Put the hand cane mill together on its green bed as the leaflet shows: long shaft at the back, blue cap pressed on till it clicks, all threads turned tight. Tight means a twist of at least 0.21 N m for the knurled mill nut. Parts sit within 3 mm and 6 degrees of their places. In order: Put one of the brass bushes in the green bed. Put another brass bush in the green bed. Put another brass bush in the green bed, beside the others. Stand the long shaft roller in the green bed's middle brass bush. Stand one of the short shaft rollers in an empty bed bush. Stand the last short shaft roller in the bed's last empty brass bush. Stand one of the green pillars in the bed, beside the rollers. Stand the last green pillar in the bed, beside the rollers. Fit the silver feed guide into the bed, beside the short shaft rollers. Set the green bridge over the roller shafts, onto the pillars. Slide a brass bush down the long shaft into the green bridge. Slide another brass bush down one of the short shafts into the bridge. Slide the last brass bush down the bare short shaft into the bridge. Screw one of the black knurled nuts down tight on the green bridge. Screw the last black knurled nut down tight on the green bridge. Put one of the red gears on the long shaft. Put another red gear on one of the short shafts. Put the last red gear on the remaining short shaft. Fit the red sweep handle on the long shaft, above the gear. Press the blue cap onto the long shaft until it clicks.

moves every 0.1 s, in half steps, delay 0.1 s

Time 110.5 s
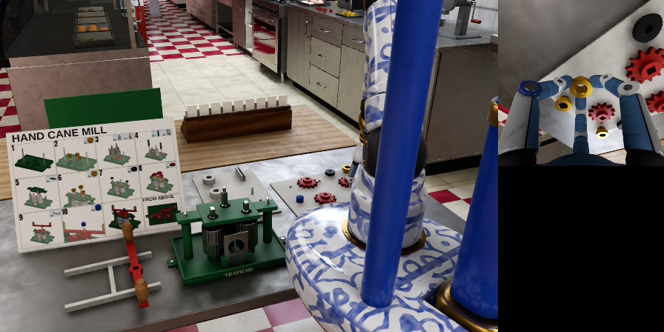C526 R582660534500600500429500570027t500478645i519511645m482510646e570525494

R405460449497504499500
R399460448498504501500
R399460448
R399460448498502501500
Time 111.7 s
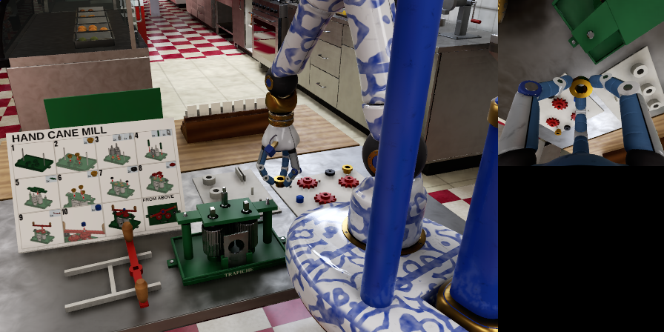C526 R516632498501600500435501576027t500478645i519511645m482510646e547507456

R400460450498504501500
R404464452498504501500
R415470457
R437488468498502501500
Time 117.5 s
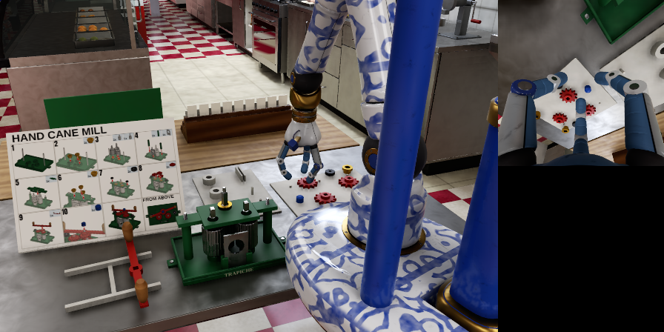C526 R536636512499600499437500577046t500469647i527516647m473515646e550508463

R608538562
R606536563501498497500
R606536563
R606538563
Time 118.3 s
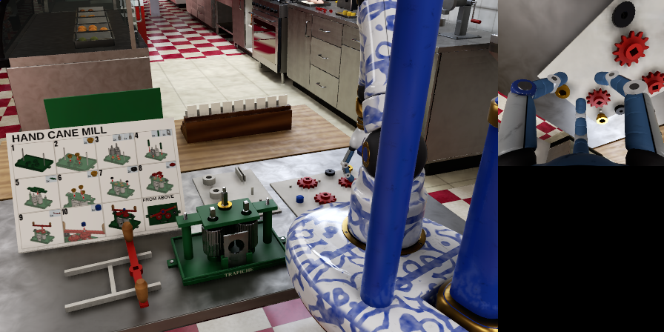C526 R580652537500600499436500577046t500469647i527516647m473515646e566523492

R561538536
R534530521
hold
hold
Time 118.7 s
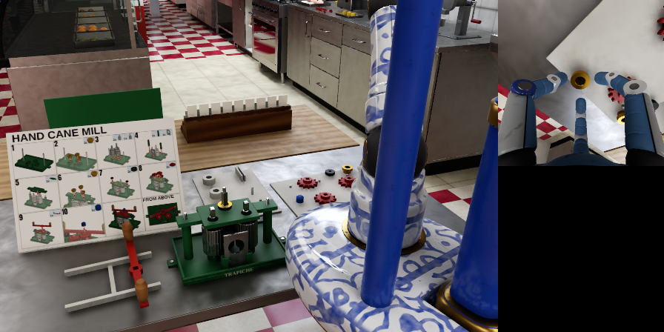C526 R594660546500600499435500576046t500469647i527516647m473515646e575532500

hold
R501500502
R501506502
R500518500
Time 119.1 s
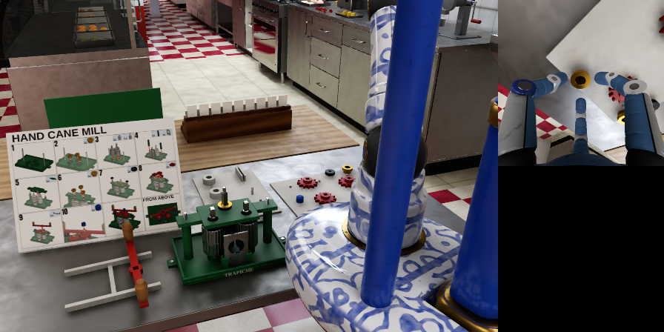C526 R594660546500600500435500576046t500469647i527516647m473515646e575532501

R502526499t500506500i495497500m504498500
R501526497t500511500i490494500m509495500e497516514
R500518500t500511500i490494500m510494500
Rt500503499i496498498m504498499
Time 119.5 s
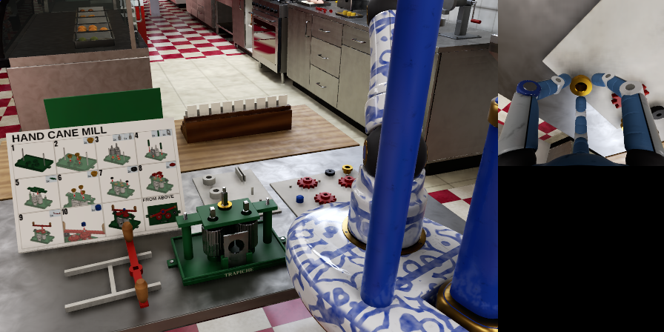C526 R594665546500600500435500576033t500477647i521512647m478513647e576535503

R500502500t500506496i491494494m509495495
Rt500513493i482490489m517491490
Rt500517492i479488488m520488488
Ri480489489m519489489
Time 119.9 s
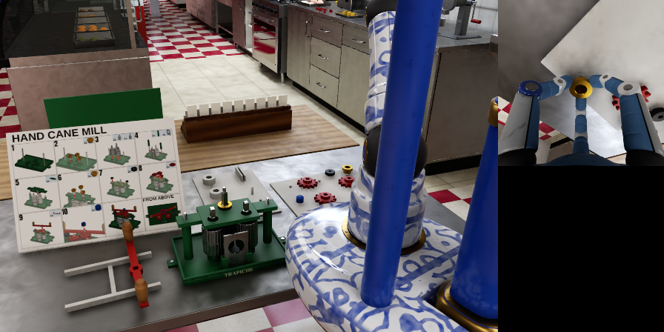C526 R594666546500600500435500576028t500478645i519510645m481511645e575536504

hold
R499484498
R496460498
R477446491
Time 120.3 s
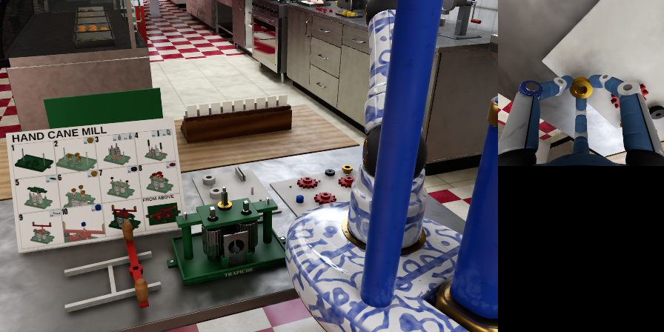C526 R594664546500600500435500576027t500479645i519510645m481511645e575535503

R449442482
R423450468
R400460457
R391466451
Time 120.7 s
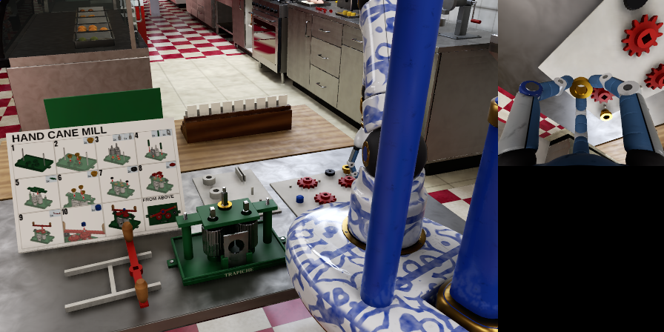C526 R581652540500600500435500576027t500479645i519510645m481511645e568525495

R391468446
R393470442497498499500
R393470440
R396468436m518488490
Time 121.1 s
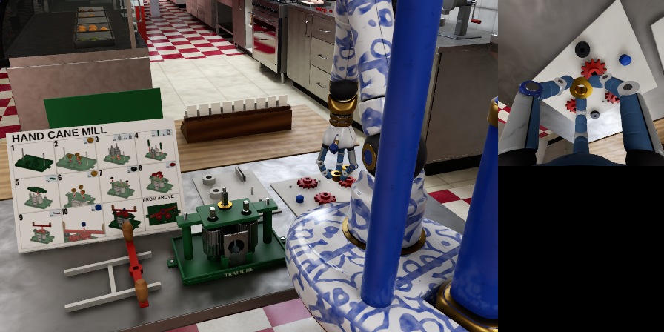C526 R560646530501600500435500576027t500479645i519510645m481511645e555517482

R398468432
R399468431
R402468427
R404470423
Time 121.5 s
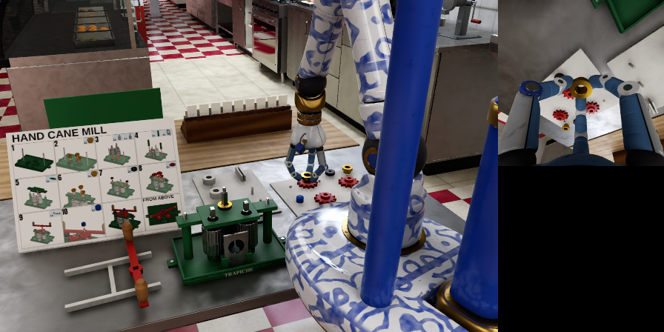C526 R535638512501600500435501576027t500479645i519510645m481511645e548510467

R407470421
R409468417
R413468414497498499500
R417470414
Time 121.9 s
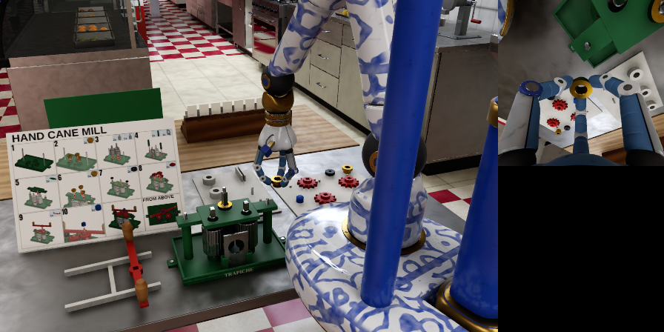C526 R517632497501600500435501576027t500479645i519510645m481511645e548507454

R422474418
R437484432
R458500453
R478508474497500502500
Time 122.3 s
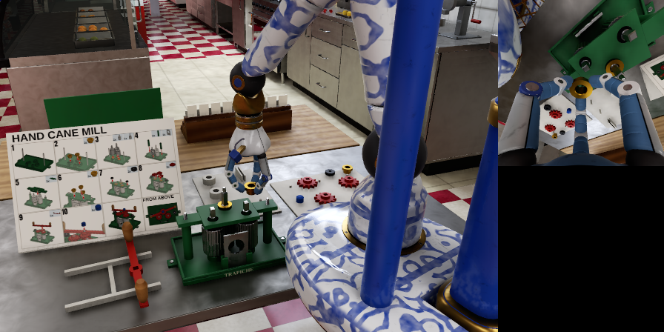C526 R501626479502600500434502575027t500479645i519510645m481511645e547506448

R490504490
hold
hold
hold
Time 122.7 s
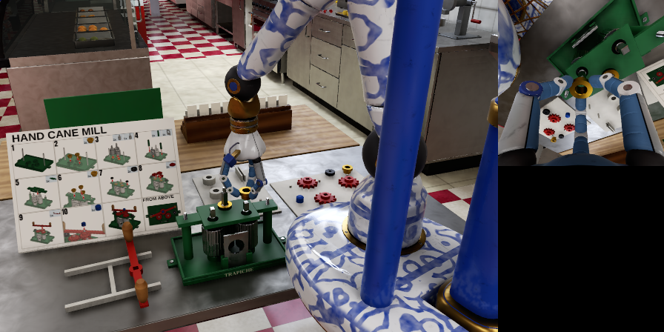C526 R498627475501600499434502575027t500479645i519510645m481511645e546506447

R498508501
R498518501501498497500i481490490m518488490
R498524501
R500524500
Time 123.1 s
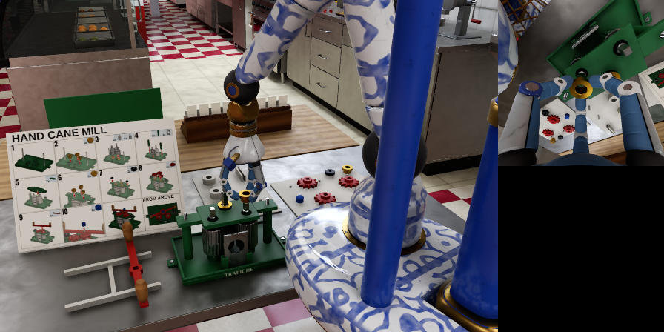C526 R498630475502600499434503575027t500479645i519511645m481511645e544507448

R502524499504500502500t500511495i487493494m512491494
R501522497509500503500m511491494
R501518497509500503500i486493494m513491494
R502514499508500504500t500513494i484491493m516490492
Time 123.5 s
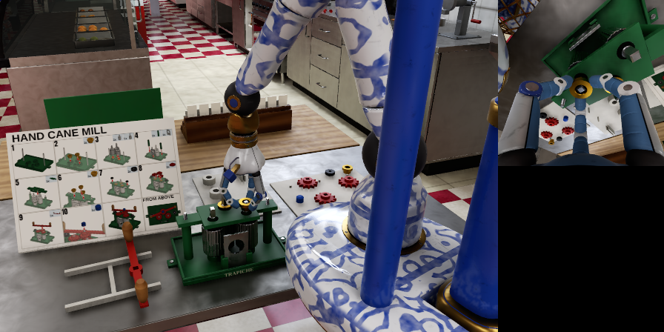C526 R498635475501600502433500575028t500479645i519511645m480510645e540508449

R500508500t500511496i488493495m513492494
R499504498503500501500t500511495
R501502497
R502502496
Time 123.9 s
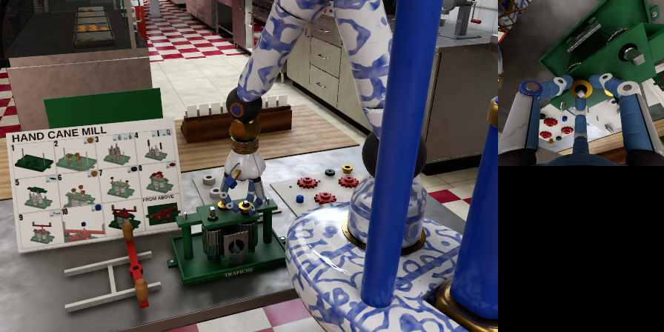C526 R498637475500600506434495575028t500478646i519511646m480511645e539508449

R502504499497500499500
R500506500496500498500
R499506503492500496500
R499506506488500496500
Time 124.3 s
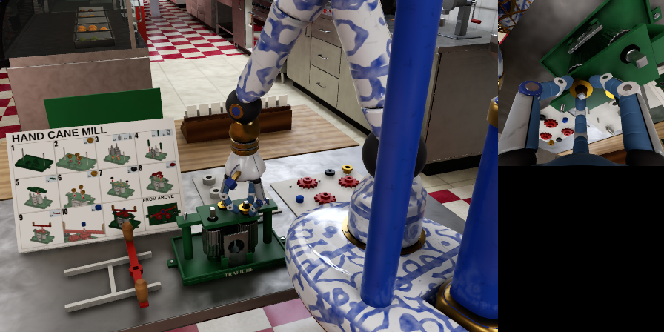C526 R498639475501600504433498575028t500479645i519511646m480511645e538509449

R499504506492500498500i488492494
R499502503497500499500i487492493m514491493
R500502500t500513494i484491492m516490491
Rt500515493i482490491m518488490
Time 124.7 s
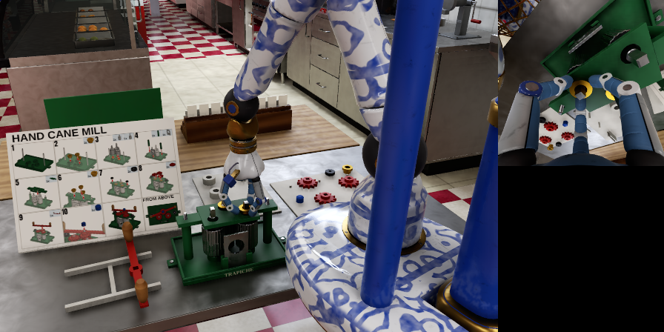C526 R498639475502600499433502575028t500478645i519510645m480511645e536510452

Rt500512494i486492493m515491492
Rt500504498i495497498m505497498
Rt500499500i501500500m499500500
Rt500499500i501501500m499501500
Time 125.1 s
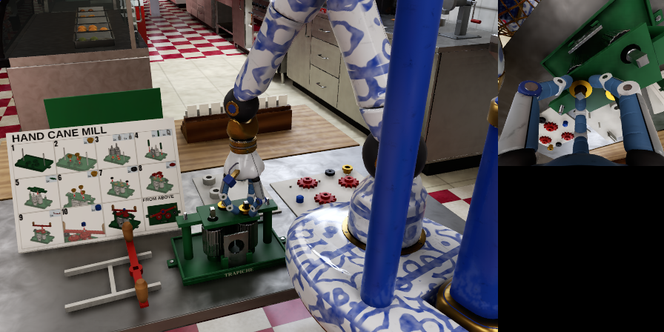C526 R498639475502600499433502575029t500477645i519510645m480511645e536510452

Rt500499500i502501500m498501500
Rt500498500i502501500m498501500
Rt500497500i503502501m497502501
Ri504502501
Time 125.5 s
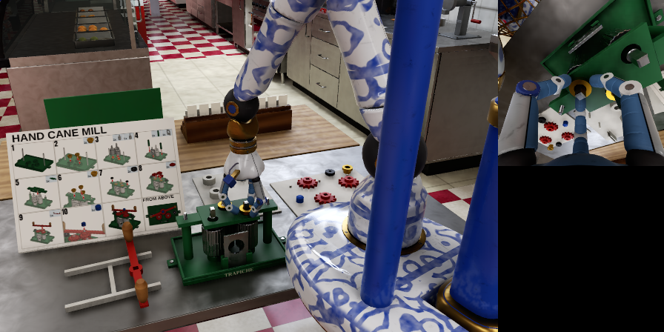C526 R498639475502600499434502575032t500475646i520511645m478512645e536510452

Rt500499500i504502501m497502501
Ri504502501m497503501
R500498500i504502501m497503501
R500478500m497502500
R501456502t500498500i503502501m497501500
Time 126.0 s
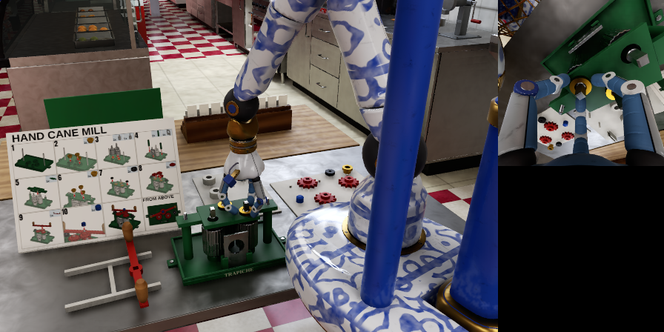C526 R498639475502600499434502575038t500473646i523513646m476514646e537510452

R510450510t500497500m499501500
R519456524500498500500
R538476549500494500500t500498501m499501501
R557500573500490500500
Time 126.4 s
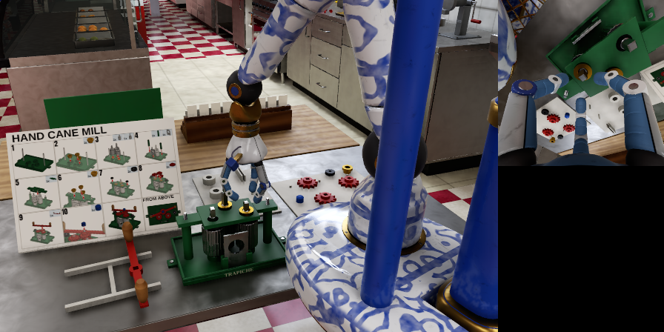C526 R500629478502600499433502574043t500471646i526515646m474515646e545506449

R570518588499490498500
R575526596500490500500i501501500
R579530601502488499500
R580530600502488499500
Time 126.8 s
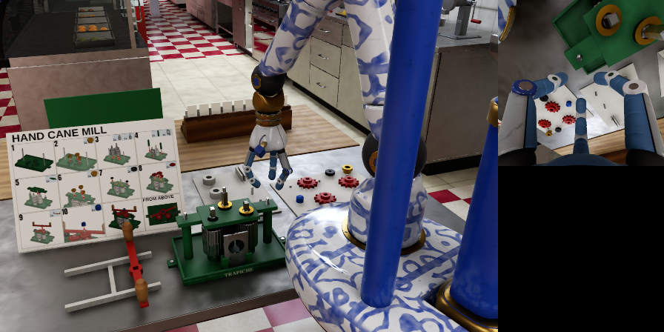C526 R514632496501600498428502569045t500470647i526515646m473516647e546507456

R579530601503490501500
R579530601503490501500e500528568
R580530600502488499500
R580530600502488499500
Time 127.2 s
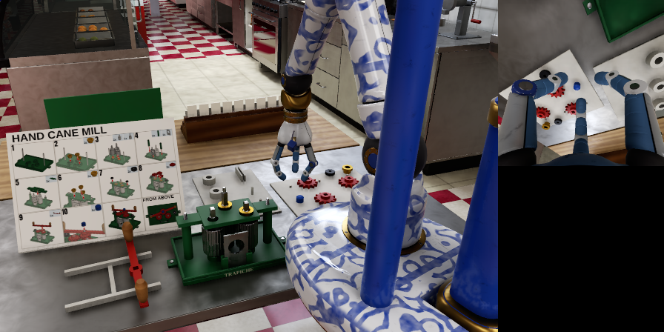C526 R531638519501600498422502563046t500470647i527515647m473516647e546512471

R579530601503488501500
R579530601504488499500
R578530600504488499500
R578532600503488501500
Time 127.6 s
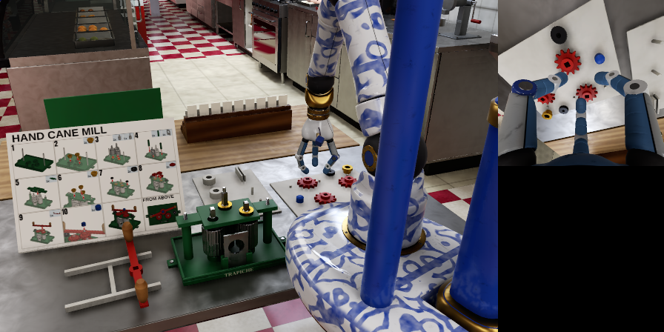C526 R549645541501600499417501555046t500470647i527515647m473516647e552521488

R579532601503490501500
R579530601503490501500
R577530598503488501500
R571532594503488501500
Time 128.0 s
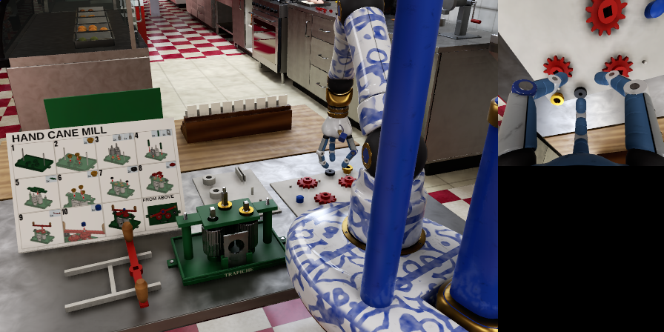C526 R564651560500600499413501549046t500470647i527515647m473516647e561535503

R554534572502492499500
R533534545
R515520521504498499500
hold
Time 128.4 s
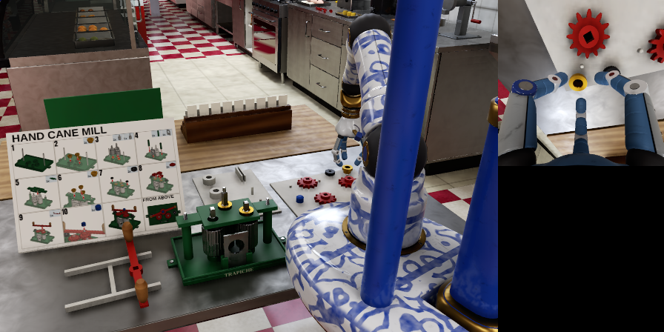C526 R578659579500600498409501542046t500470647i527515647m473516647e569550513

R498500501
hold
hold
hold
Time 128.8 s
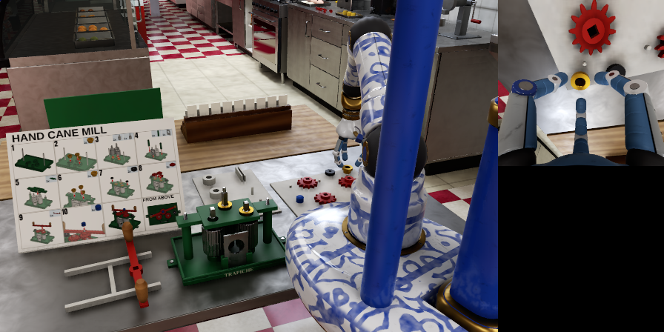C526 R578660579500600500409500542046t500470647i527515647m473516647e569550513

R501512502
R502524506t500503500i498499500m503498500
R501526504t500509500i493496500m508495500
R500522500t500511500i490494500m511494500
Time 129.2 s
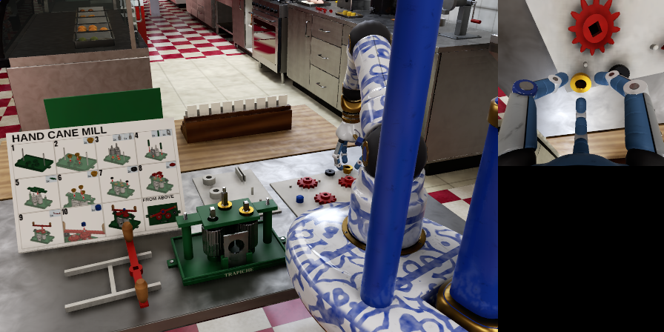C526 R579663580500600500409500542043t500471647i526515647m474515647e570553514

R502514499t500502499i497499499m503498499
Rt500508497i490495496m510494495
Rt500514494i483490491m518490490
Rt500518492i478487488m523487487
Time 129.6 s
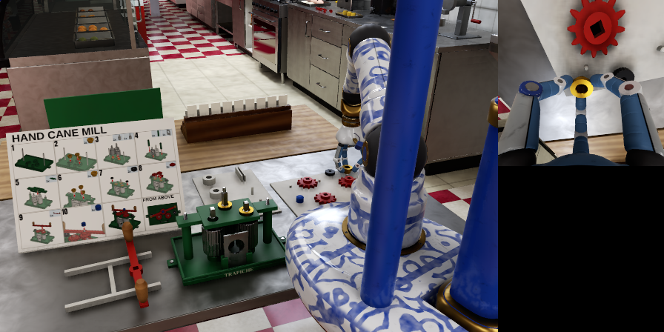C526 R579666580500600500409500542029t500479646i520512646m481511646e570555515

Rt500514493i481489490m519489490
Rt500511495i485492493m514491493
R497496499
R496480498
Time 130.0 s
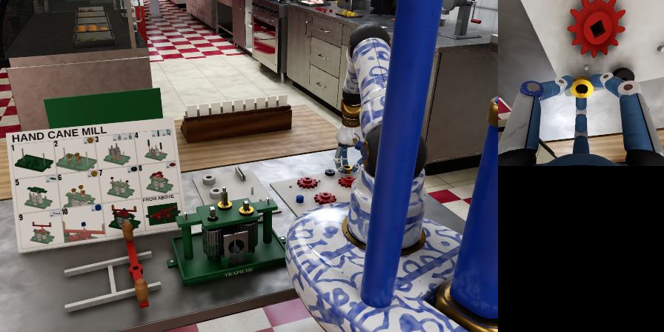C526 R579666580500600500409500542027t500479646i520511646m482511646e570555515

R492464491
R474460469500498500500
R452460448
R434462429498496501500t500512495i484491492m516491492e456430457
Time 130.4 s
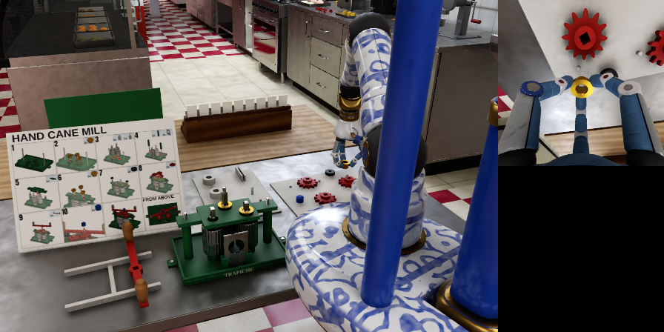C526 R574659575500600501409500541027t500479646i520511646m481511646e568548512

R424464417497496499500t500514494i481490491m518489491e452430451
R419464413t500516493i479489489m520488489e454432444
R420464412498496501500t500517492i478489488m521488488e459438441
R420464412e463444438
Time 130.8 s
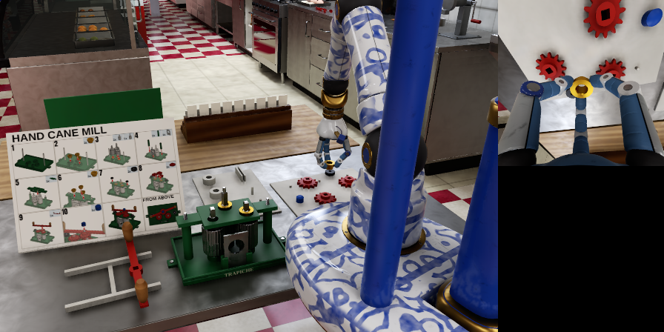C526 R558651557501600501408500539027t500480646i519511646m481511646e558532501

R417464411497496499500i479488488
R417464411497496499500
R419466413497496499500
R419466413
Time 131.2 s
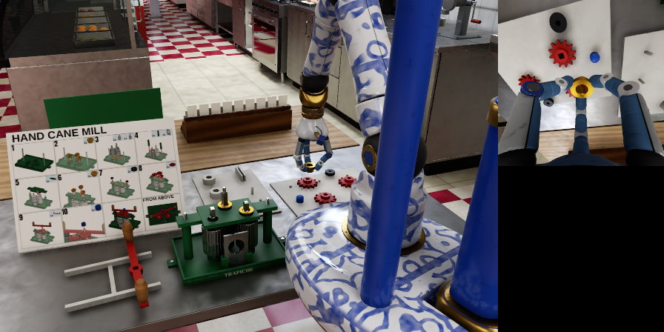C526 R541643538501600501407500536027t500480646i519511646m481511646e551520486

R419464413498496501500
R419464413
R419464413496496501500
R419464413
